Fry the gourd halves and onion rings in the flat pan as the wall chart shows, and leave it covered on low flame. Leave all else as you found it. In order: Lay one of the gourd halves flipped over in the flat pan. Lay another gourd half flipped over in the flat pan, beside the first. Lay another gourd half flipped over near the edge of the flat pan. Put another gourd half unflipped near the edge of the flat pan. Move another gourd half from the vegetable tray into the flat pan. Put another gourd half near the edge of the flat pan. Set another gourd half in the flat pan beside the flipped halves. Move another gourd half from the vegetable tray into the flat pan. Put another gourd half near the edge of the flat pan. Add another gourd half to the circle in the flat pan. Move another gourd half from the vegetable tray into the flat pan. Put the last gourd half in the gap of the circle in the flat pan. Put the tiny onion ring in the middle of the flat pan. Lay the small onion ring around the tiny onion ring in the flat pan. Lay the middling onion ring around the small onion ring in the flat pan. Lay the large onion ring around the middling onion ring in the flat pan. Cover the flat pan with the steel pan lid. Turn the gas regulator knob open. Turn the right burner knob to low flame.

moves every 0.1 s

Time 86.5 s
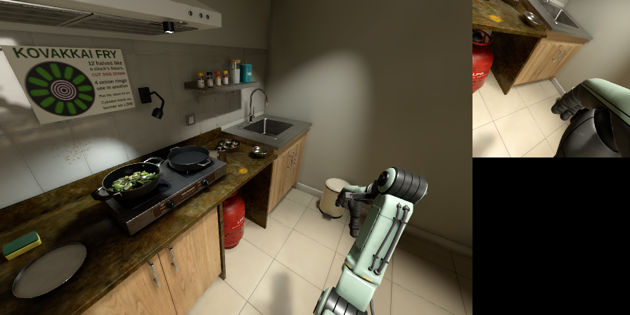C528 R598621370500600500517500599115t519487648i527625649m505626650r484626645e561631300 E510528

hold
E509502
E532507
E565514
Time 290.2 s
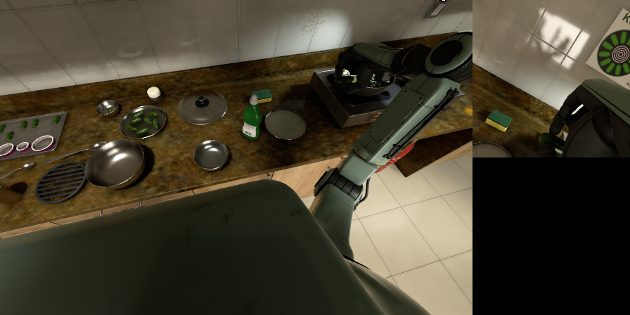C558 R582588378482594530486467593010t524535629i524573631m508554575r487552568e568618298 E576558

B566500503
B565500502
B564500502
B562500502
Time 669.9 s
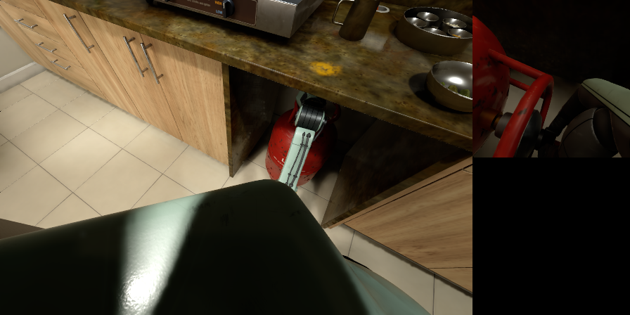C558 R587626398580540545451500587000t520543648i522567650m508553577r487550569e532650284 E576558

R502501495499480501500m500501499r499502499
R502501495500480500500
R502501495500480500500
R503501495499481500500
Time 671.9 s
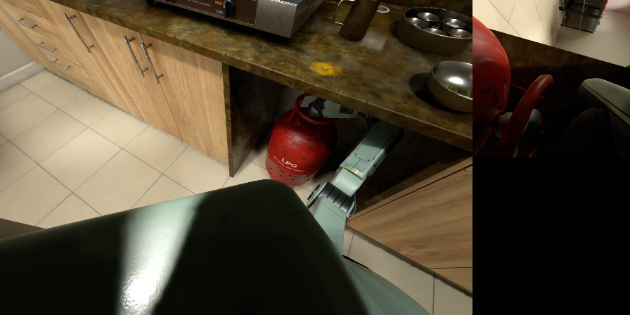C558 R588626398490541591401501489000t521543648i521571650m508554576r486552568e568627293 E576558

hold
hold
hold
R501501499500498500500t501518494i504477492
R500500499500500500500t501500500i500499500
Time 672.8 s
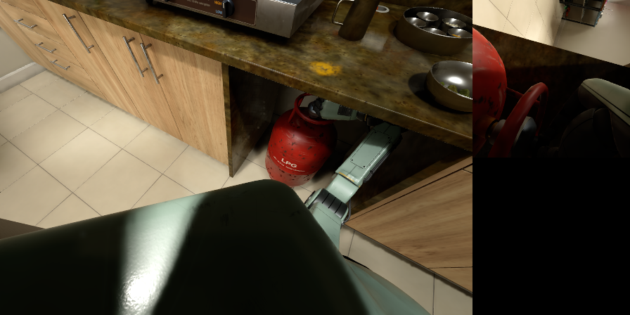C558 R585624393496541591400500495003t521541647i521574651m508554576r486552568e565632290 E576558

R486493475502505500500t500495500i500503499m500500501r500500501
R481495469503507500500t499492501i499507500m500501504r500498505
R477497465504508500500t499489501i498510500m500499505r500499506
R477497465505507500500i499508500m500499509r500499506
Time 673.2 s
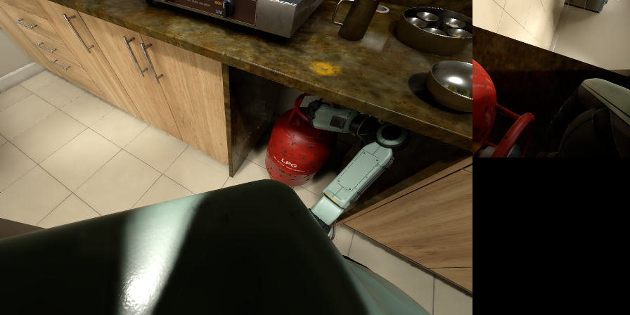C558 R577622379506536593400501507016t520532648i520581650m508553581r486551573e556644279 E576558

R485498477503504500500m500500505r501499506
Rm500502504r501498505
R500500500501500501500m500500503r501498504
Rm500500503r500499502
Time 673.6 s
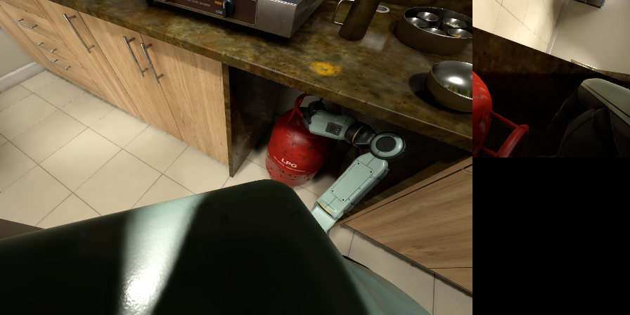C558 R575621375509534594400500509021t519529649i520584650m508553587r487548579e552649273 E576558

R500500500500500500500
Rm500500502
R498500500500500501500t500501500i500498500m500499502
R482496497501502507500t500505500i500495500
R463492494502503513500i500494500
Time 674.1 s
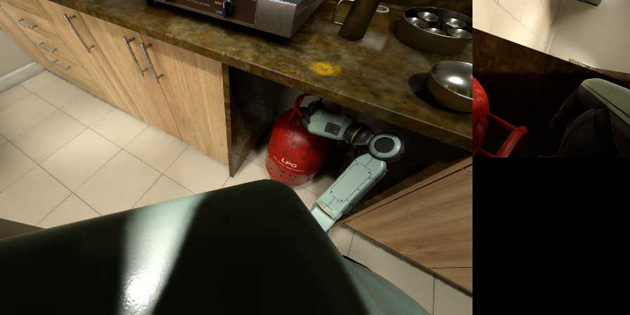C558 R574621375509534594401498510020t519529649i520583650m508553589r487548579e550650272 E576558

R449489491503504518500t500504500i500495500
R442487490504505522500t500503499i500495499
R439486489504505523500t501512497i502487496m500500497r500500498
R439484489504504523500t500501500i500499500m499500500r500500501
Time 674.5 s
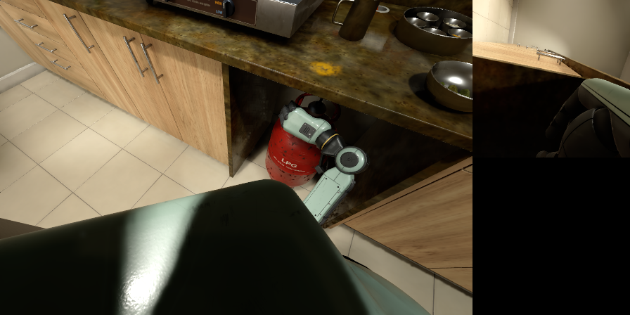C558 R547615371505532594408466517007t520537648i521574649m508552589r487548579e534658262 E576558

R440482490504503524500t500504499i500496499m500500499r500500499
R441480491503502525500t499495502i499507502m500500502r500500501
R442477493502500526500m500500501
R443474495501499526500
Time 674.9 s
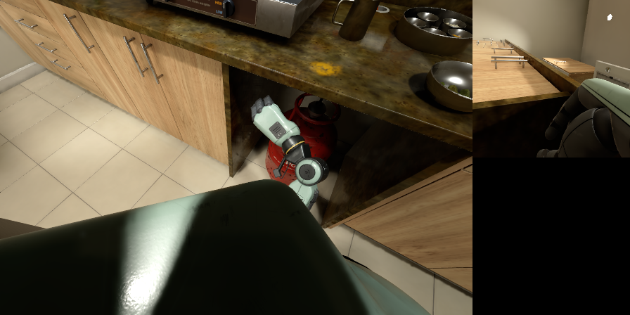C557 R521606367497530595427434519008t519536648i521576650m508552589r487548579e520662250 E576558

R448474497500499526500
R453474500500499525500
R459474502500499523500
R466476503500499520500
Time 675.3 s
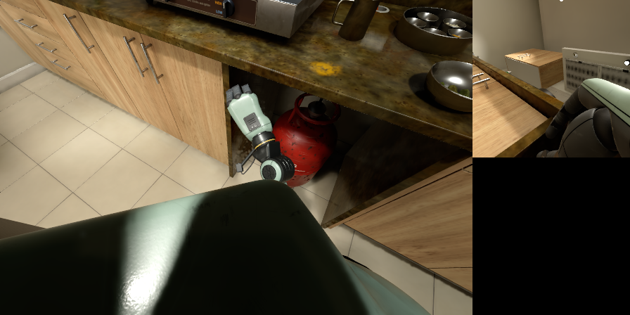C558 R500595367486528595456412520010t519535649i521577650m508552589r487548579e516663247 E576558

R470476504500500518500
R472476504500500517500
R476476503501500516500
R480477504501501515500
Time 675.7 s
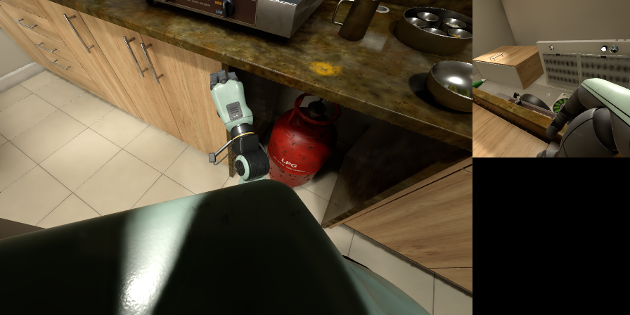C558 R488584368479524595481404520010t519535649i521577650m508552589r487548579e513662251 E576558

R482477504501501515500
R483478504501501515500
R486479505502503514500
R490481505502504513500
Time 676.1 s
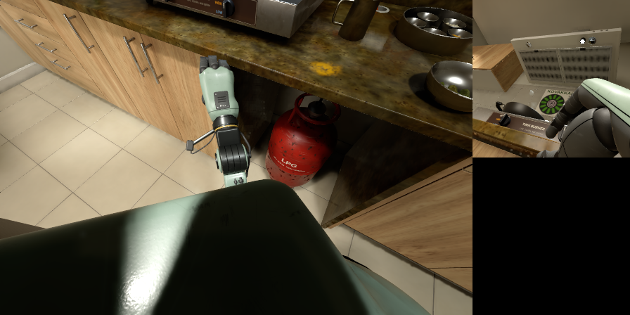C558 R480574371477518596503402519010t519535649i521577650m508552589r487548579e509661258 E576558

R493482505502504513500
R494482506502504513500
R494482507502505513500
R496484507502506514500
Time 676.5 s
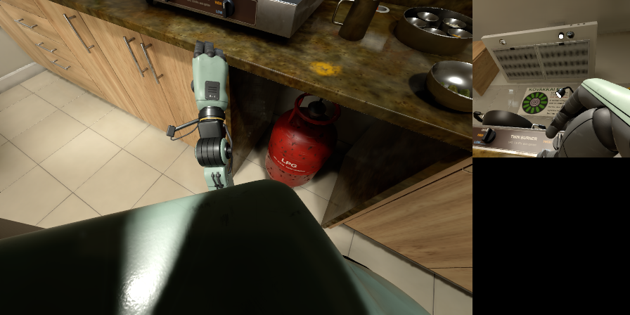C558 R477566373480511597523404515010t519535649i521577650m508552589r487548579e504659265 E576558

R499485508502507514500
R501485508502508515500
R501486509502508515500
R503487510503509516500
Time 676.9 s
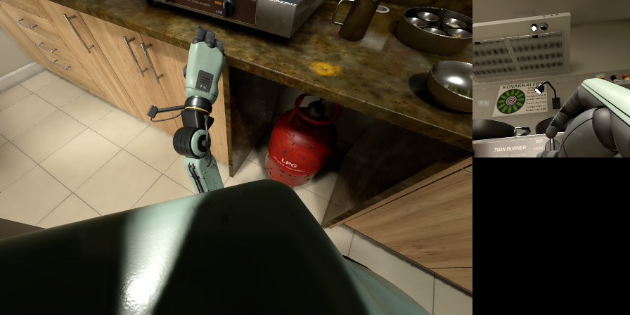C558 R478559377489504599546411509010t519535649i521577650m508552589r487548579e496655272 E576558

R505487511504511518500
R505487512504513520500
R506488514504515523500
R506490515505518526500
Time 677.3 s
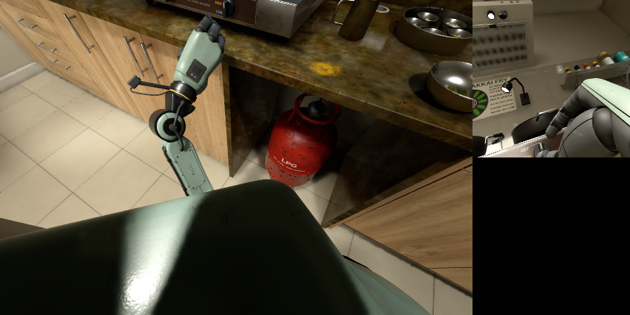C558 R481554383508498600571429493010t519535649i521577650m508552589r487548579e486648283 E576558

R505494516505519527500
R504497517504520527500
R503499517503519526500
R503500516502518526500
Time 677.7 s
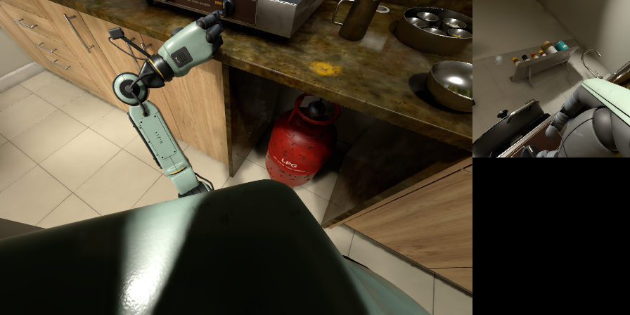C558 R484552389537499593587464465010t519535649i521577650m508552589r487548579e471631298 E576558

R503501516502518526500
R503500514501518525500
R503500509500512518500
hold
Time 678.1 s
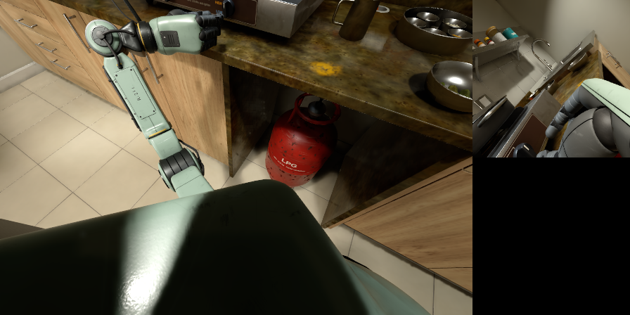C558 R486553395557512582582495444010t519535649i521577650m508552589r487548579e464609312 E576558

hold
hold
R507500511
R514500522
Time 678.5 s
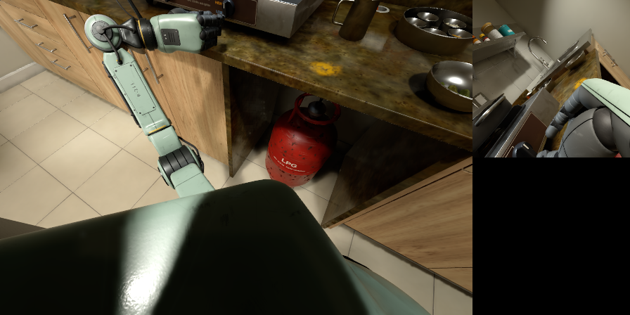C557 R487553397556513582583495444010t519535649i521577650m508552589r487548579e464608313 E576558

R515500522
R511500517
R507499512
R506499509
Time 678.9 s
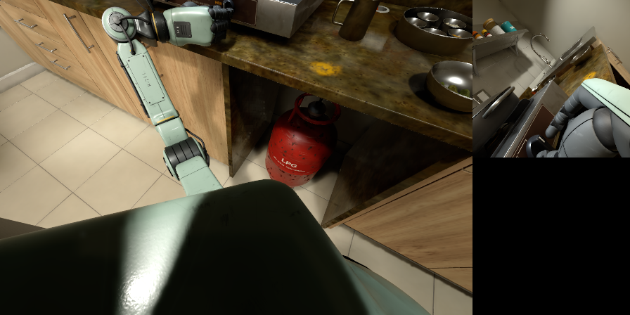C558 R492553404557513581582495443010t519535649i521577650m508552589r487548579e468605317 E576558

R504500507
R503500505
Rt501499500
hold
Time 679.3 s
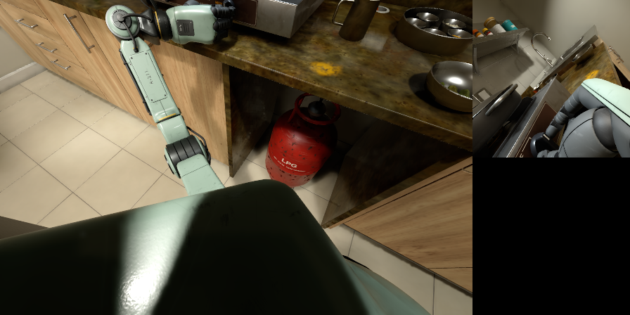C557 R493553406556513582583495444010t518536648i521578650m508552589r487548579e469604318 E576558

hold
R503501503t502498500
R503501502t501500500i500498500
R501500500t501503500i500495500
R498500498
Ri501494500
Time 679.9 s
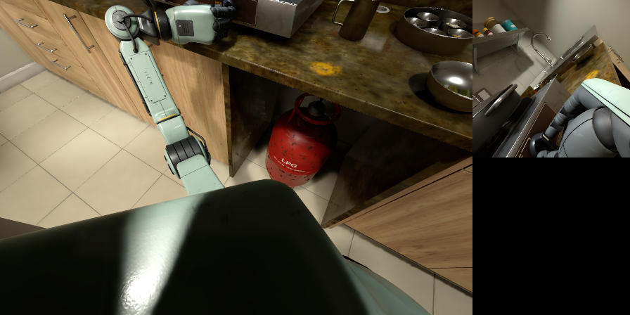C558 R493553406556514582583495444007t519537648i521574650m508552589r487548579e468604317 E576558

R499500499t501504500i501494500
Ri500499500
Rt500503500
Rt500504500
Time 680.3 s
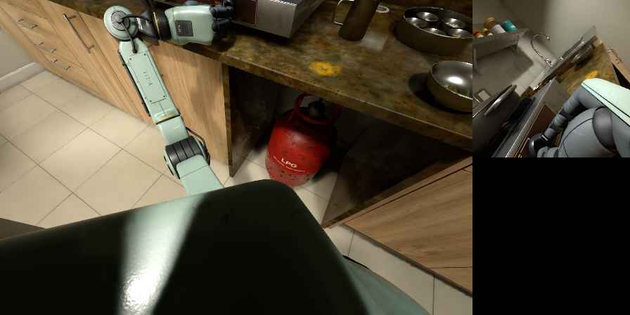C558 R493553406556513582583495444003t519541649i521573651m508552589r487548579e468604317 E576558

hold
Rt500505499i501492498
Ri501491497m500500498r500500499
Rm500500497r500500498
Rt501505498r500500497
Ri501493498m500500498
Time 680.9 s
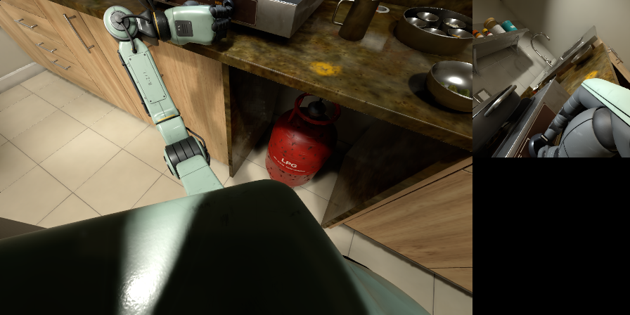C557 R493553405556513582583495444000t519542649i521570650m508553587r487548578e468605317 E576558

Rt501506498i501493498
Rt501507498i501492498m500500499
R500500501499500499500t501508498i501491498m500500499r500501499
R500501501494499490500t501509497i501490497m500500498
R500501501488497481500t501510497i502489497r500501498
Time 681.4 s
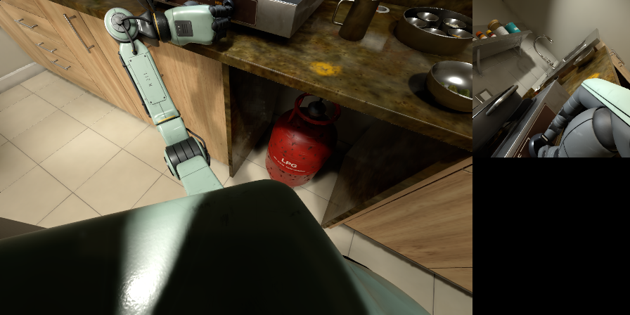C557 R493553405557513581582488445000t520543648i521570650m508553585r487549576e468606316 E576558

R501501501486496477500t501511497i502487496
R501500501486496476500t500510497i502486495m500500499
R500500502486495476500t499511497i503485495
R500499502485495476500t498512496i503484494m500500499r500500499
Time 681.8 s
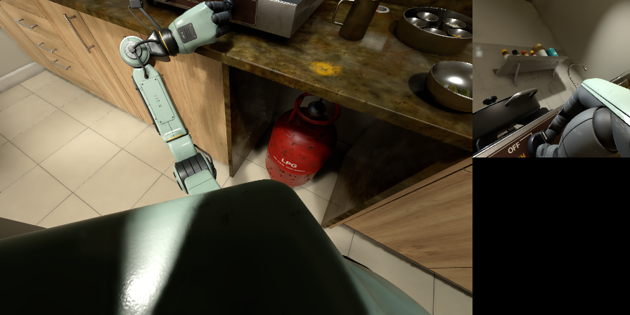C557 R493553405556512582575450456000t523544648i521570650m508553584r487550574e472618311 E576558

R500499502485495475500t497513496i503482494m500500499
R500500502485494475500t497515495i503482493
R500500503485494476500i503481493m500500499r500500499
R500501503485495476500t498517494i503481493m500500499
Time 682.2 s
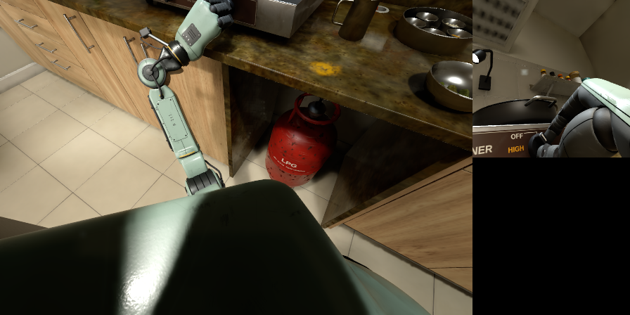C557 R493553405554511583553419476000t520543648i522569650m508553583r487550573e479629304 E576558

R500501503484495476500t499519493i503480492
R500501503484495476500
R500502503485495477500t500521492i504479491m500500499r500500499
R500502503486495478500
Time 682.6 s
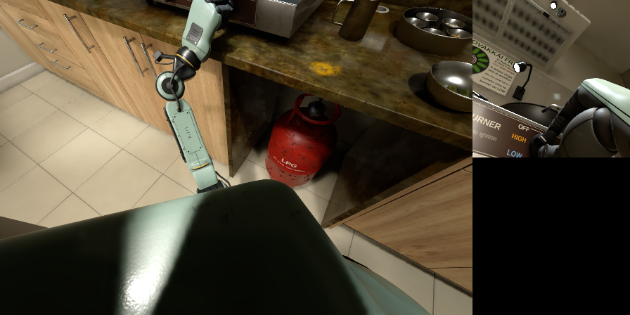C557 R493552405553511584526404496000t520543648i522568650m508553582r487550573e485637299 E576558

R500502503486497479500t501523491i504477490m500500498
R500502502487498479500
R500502502487499479500t502524490i504476489r500501499
R499502503488499480500t502525490i505475489m500500499
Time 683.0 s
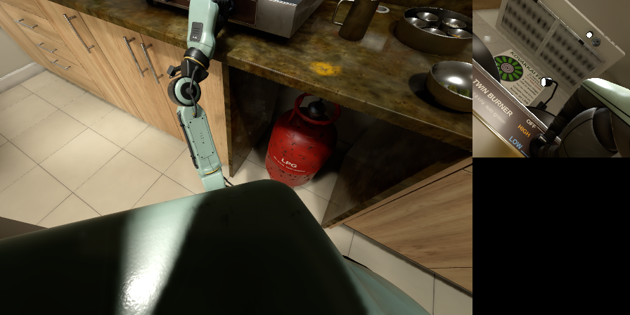C557 R493552405554510584490402518000t519543648i523567649m508553580r487550572e490640297 E576558

R499502503489499481500t502526489
R499503502490499481500t504526489i500475488m500500499r500500499
R501502501490499481500t507527489i505474488
R501502501490499481500t507528488i505473487m500500499
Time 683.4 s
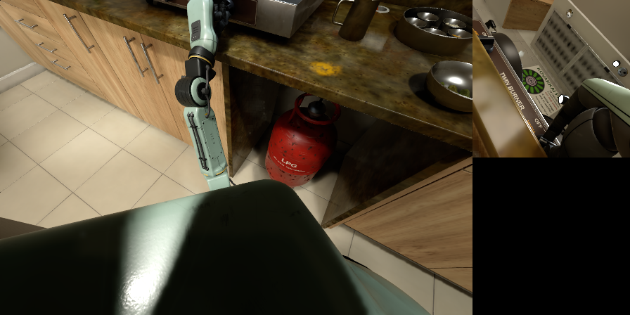C557 R493553405555507583463413532000t517544648i522567649m508553579r487550570e493641297 E576558

R500502501490499481500t507529488i506472487r500500499
R500502501490498481500t507530487i506471486m500500499
R501502501490498480500t507531487i506470485
R501502501489497479500t507531486i506469484m500500499
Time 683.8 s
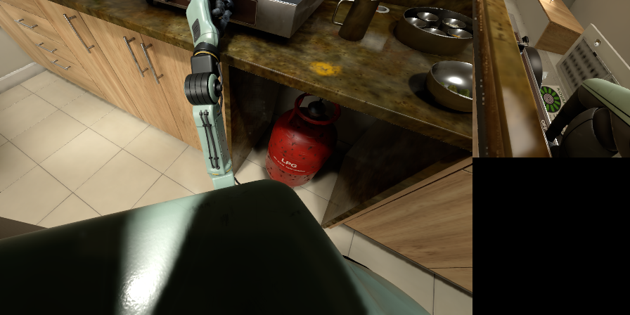C557 R493553405555502584439432541000t517544648i522567649m508553578r487550570e496641298 E576558

R501502501488497478500t507532486i507468484r500501499
R501501501488497477500t507533485i506467483
R501501501487496476500i507466482m500500499
R501501501486496476500t508534484
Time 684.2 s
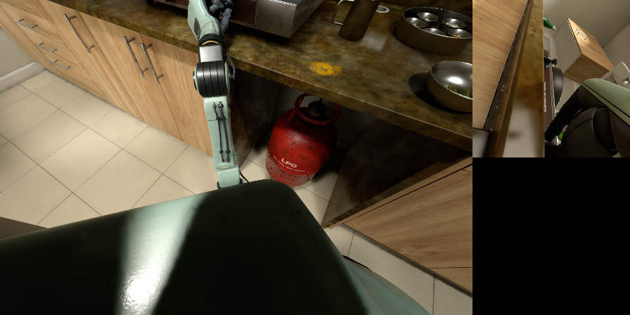C557 R493553405551499586419465547000t517544648i522567649m508553578r487551569e498637304 E576558

R501501501485496476500t508535483i507465480m500501499r500500499
R501501501484497476500
R501501501485497478500t506536483i508463480m500500499
R500502501491498487500
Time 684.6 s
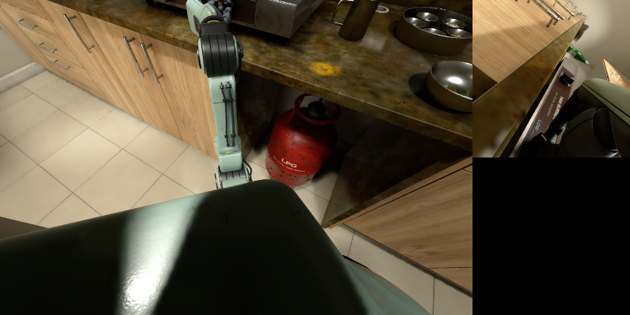C557 R493553405546499589411506546000t522545648i522569650m508554577r487551568e499627313 E576558

hold
hold
R500502501499500500500t501526489i505472487
R500502501500500500500t500508497i501491497
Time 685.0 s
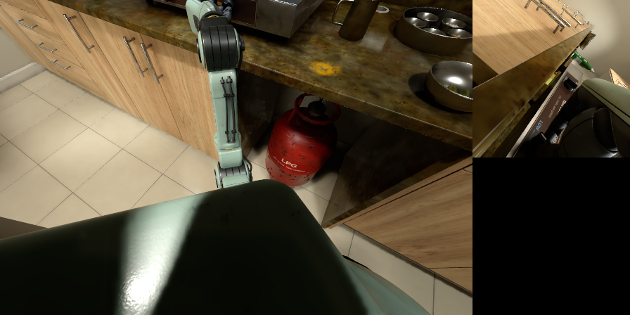C557 R493552405545499589411510545000t523544648i522569650m508554576r487551568e499626314 E576558

Rt500499500i500501500
R500502500
R497501496500501502500i500501500
R494501490501501505500t500500499
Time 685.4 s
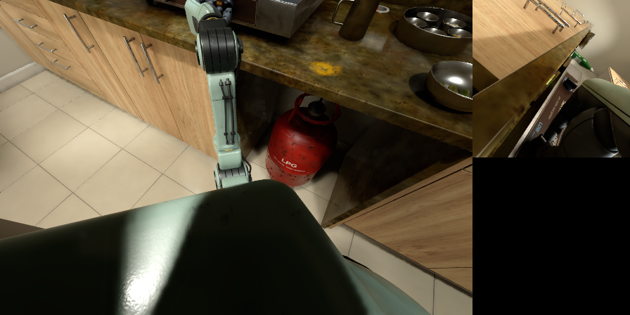C558 R492553404546500589411508546002t522542648i521571650m508554576r487551568e498627313 E576558

R491498486503502509500t500498499i499502499
R490495486504503514500t499493500i499506499m500498503r500499504
R492494488505504519500t498490501i499510500m500497505r500499506
R493493490505506522500t498488501i499512500m500499508r500499506
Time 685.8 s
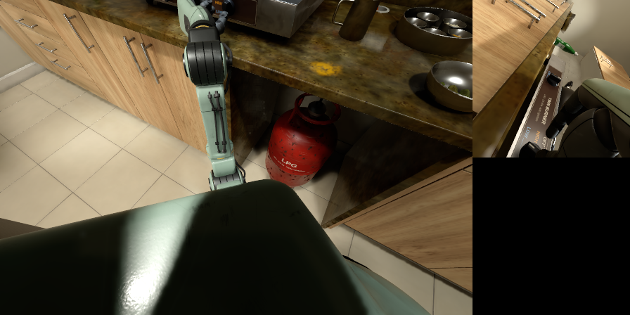C558 R489552398549504587413488549009t521536648i521577649m508552579r487550571e494630310 E576558

R494492491506506524500t498488501i499512501m500500505r500499506
R494491491506506524500t499489500i499510500m500500503r500499505
R495491492506506524500t499493500m500500503r500499505
R494491492506506524500m500501505r500499503
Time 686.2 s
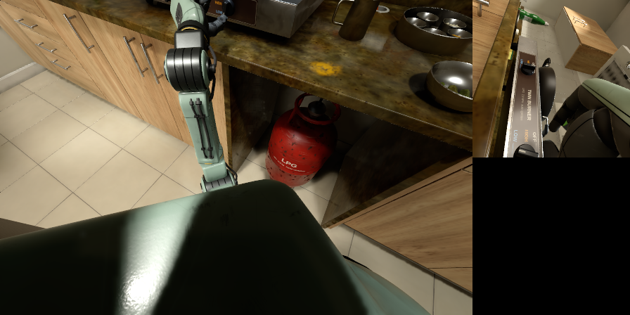C558 R486548394553518583432450554029t519523648i520590650m508551586r487549579e488631307 E576558

R494491491506506523500
R494491491506506523500
R495491491506506524500
R495491492506506524500
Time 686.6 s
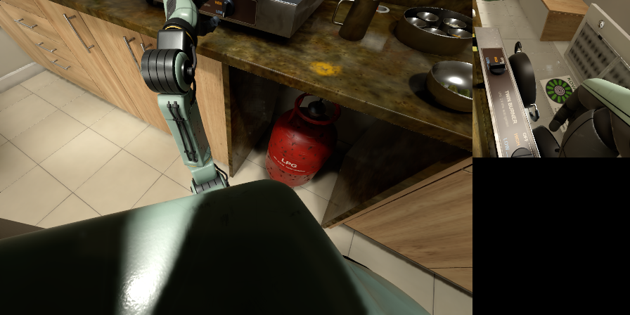C558 R484545390551530581460426553030t519522648i519591650m508552589r487548580e482630305 E576558

R495491491506506524500m499500501
R495491491506506524500
R495491491506507523500
R495491492505507523500
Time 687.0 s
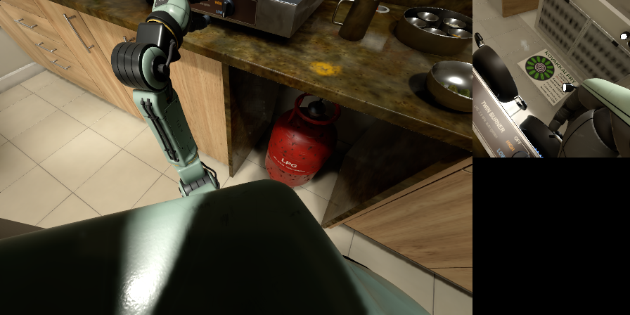C558 R481541386546541579495413548031t519522648i520591650m507552590r487548580e474626304 E576558

R495492491505506524500
R496493492505505522500
R498495495504504513500
hold
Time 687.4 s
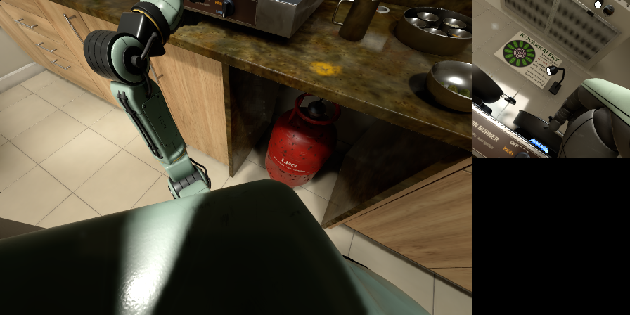C558 R479539384539547579521412542031t519522648i520591650m507552590r487548580e468622305 E576558

R500500500500500501500
hold
hold
hold
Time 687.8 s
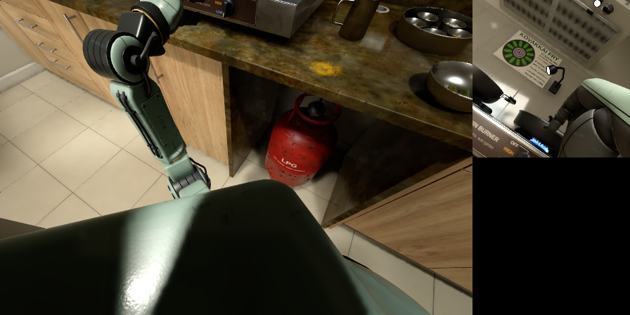C558 R480539384539547579521412542031t519522648i520591650m507552590r487548580e468622305 E576558

hold
hold
hold
hold
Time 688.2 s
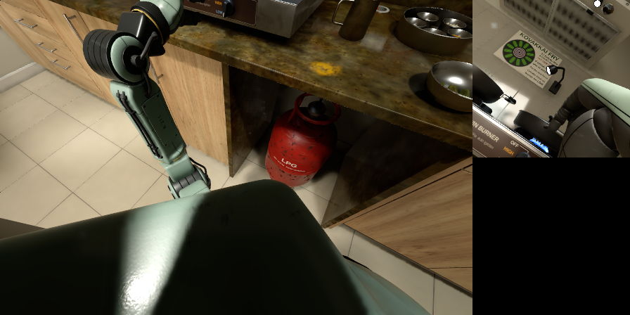C558 R480539384539547579521412542031t519522648i520591650m507552590r487548580e468622305 E576558

hold
hold
hold
hold
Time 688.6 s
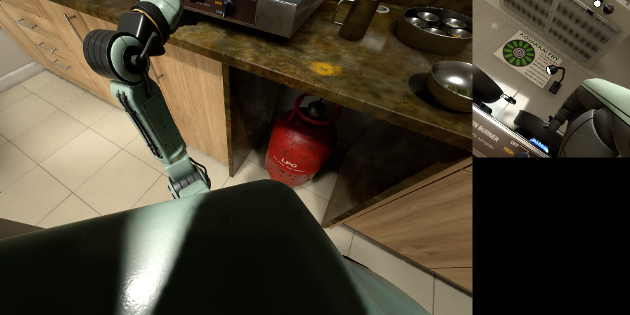C558 R480539384539547579521412542031t519522648i520591650m507552590r487548580e468622305 E576558

done
